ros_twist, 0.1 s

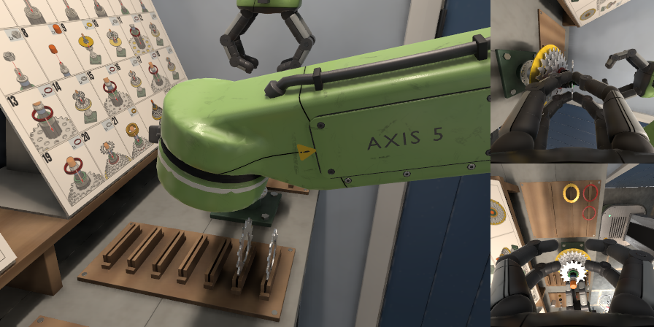R 515 -182 177, 0 0 -100, -100 0 0, 35, tips 18 -26 130, 18 26 130, -18 26 131, -18 -26 131. L 511 -44 125, 14 -94 -31, 5 -30 95, 0, tips 19 6 146, 18 -6 146, -18 -5 146, -18 6 146. Base. Camera 397 435 300, 22 -89 -41, -97 -24 2

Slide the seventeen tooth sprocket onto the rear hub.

right_twist: {linear: {x: 0.000, y: 0.000, z: 0.000}, angular: {x: 0.00, y: 0.00, z: 0.00}}
right_gripper: {position: 0.036}
right_thumb: {thumb_x: 0.000, thumb_y: 0.000, thumb_z: 0.000}
right_index: {index_x: 0.000, index_y: 0.000, index_z: 0.000}
right_middle: {middle_x: 0.000, middle_y: 0.000, middle_z: 0.000}
right_ring: {ring_x: 0.000, ring_y: 0.000, ring_z: 0.000}
left_twist: {linear: {x: -0.001, y: 0.009, z: -0.005}, angular: {x: 0.00, y: 0.00, z: 0.00}}
left_gripper: {position: 0.000}
left_thumb: {thumb_x: 0.000, thumb_y: 0.000, thumb_z: 0.000}
left_index: {index_x: 0.000, index_y: 0.000, index_z: 0.000}
left_middle: {middle_x: 0.000, middle_y: 0.000, middle_z: 0.000}
left_ring: {ring_x: 0.000, ring_y: 0.000, ring_z: 0.000}
cmd_vel: {linear: {x: 0.000, y: 0.000}, angular: {z: 0.00}}
